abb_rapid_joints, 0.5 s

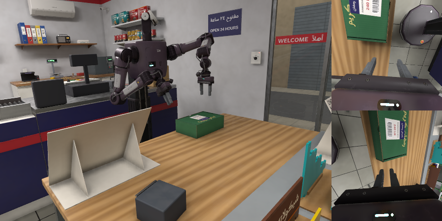R joints -10 12 -15 138 -55 -93 -15, 406 -124 187, 57 -2 -82, 82 -2 57, 16. L joints 113 38 -120 108 -70 12 66, 461 175 203, 0 1 -100, -100 2 0, 60. Torso joints 772. Base. Camera 1405 -1052 493, -72 64 -25, 67 74 -5
T_ROB_R: MoveAbsJ [-9.6,12.4,-14.5,137.6,-54.9,-93.4,-15.2], vmax, fine, tool0;
T_ROB_R: g_MoveTo 16.1;
T_ROB_L: MoveAbsJ [113.0,38.4,-120.4,108.0,-70.0,11.9,65.7], vmax, fine, tool0;
T_ROB_L: g_MoveTo 60.0;
Set_torso [771.7];
Set_base [0.0,0.0,0.0];

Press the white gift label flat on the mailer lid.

T_ROB_R: MoveAbsJ [-9.6,12.9,-14.9,137.7,-55.0,-93.4,-14.6], vmax, fine, tool0;
T_ROB_L: MoveAbsJ [113.1,38.6,-120.4,108.1,-70.1,12.0,65.7], vmax, fine, tool0;
Set_base [0.2,0.2,0.0];
